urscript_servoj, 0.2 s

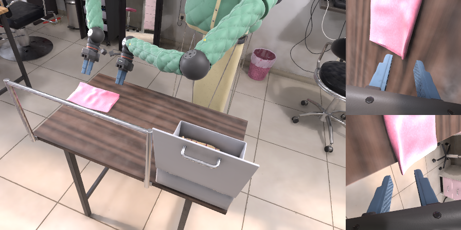R joints 71 76 -111 118 20 -31 -23, 646 -427 823, 62 19 -77, 73 21 64, 36. L joints 70 -1 -111 101 33 -99 37, 586 -231 825, 61 18 -77, -74 -21 -64, 36. Torso joints 780. Camera 1330 587 1653, -62 -38 -69, -60 80 10
servoj([1.2404, 1.3320, -1.9425, 2.0654, 0.3409, -0.5413, -0.3974]) # right
rq_move(172) # right
servoj([1.2221, -0.0125, -1.9338, 1.7667, 0.5775, -1.7289, 0.6453]) # left
rq_move(172) # left
set_torso([0.780])

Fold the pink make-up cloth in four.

servoj([1.2518, 1.3352, -1.9464, 2.0599, 0.3830, -0.5264, -0.4069]) # right
rq_move(144) # right
servoj([1.2263, -0.0039, -1.9171, 1.7788, 0.5941, -1.7360, 0.6424]) # left
